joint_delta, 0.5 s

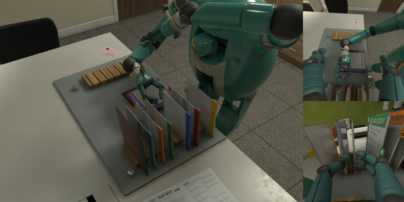R joints 19 35 -19 109 106 -56 26, 384 -38 144, 10 98 -16, 99 -12 -9, 12, tips 0 -15 145, 12 14 146, -12 14 147. L joints 131 56 -93 120 -44 31 -114, 321 -101 387, -9 -71 -70, -99 13 0, 126, tips 0 75 145, 12 -74 147, -12 -74 147. Torso joints 467. Base. Camera 983 644 947, -47 -57 -67, -77 64 0

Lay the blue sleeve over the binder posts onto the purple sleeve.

R505498496498494502499501t500500500i500500500m500500500 L499500500500500500500500 B500500500
